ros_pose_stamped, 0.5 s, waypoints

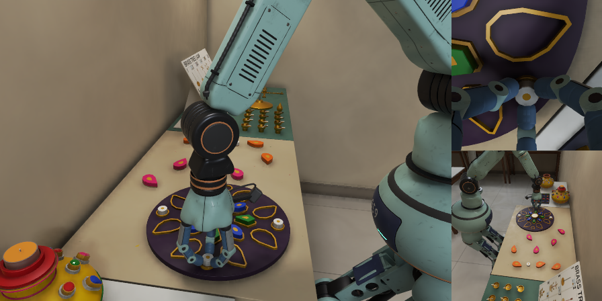R 421 189 791, 0 0 -100, 1 100 0, 16, tips 0 -17 146, 14 8 146, -14 8 146. Base. Camera 350 611 1209, 10 -90 -43, -99 -12 3
pose: {position: {x: 0.4215, y: 0.1894, z: 0.7914}, orientation: {x: 0.007, y: 1.000, z: 0.002, w: 0.001}}
gripper: {position: 0.0165}
thumb: {thumb_x: 0.0000, thumb_y: -0.0166, thumb_z: 0.1458}
index: {index_x: 0.0143, index_y: 0.0079, index_z: 0.1459}
middle: {middle_x: -0.0138, middle_y: 0.0077, middle_z: 0.1462}
base: {forward: 0.0000, left: 0.0000, turn_left: 0.000}

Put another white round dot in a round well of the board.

pose: {position: {x: 0.4212, y: 0.1884, z: 0.8020}, orientation: {x: 0.007, y: 1.000, z: 0.002, w: 0.001}}
gripper: {position: 0.0259}
thumb: {thumb_x: 0.0000, thumb_y: -0.0205, thumb_z: 0.1461}
index: {index_x: 0.0182, index_y: 0.0102, index_z: 0.1462}
middle: {middle_x: -0.0183, middle_y: 0.0108, middle_z: 0.1466}
base: {forward: 0.0000, left: -0.0001, turn_left: 0.000}
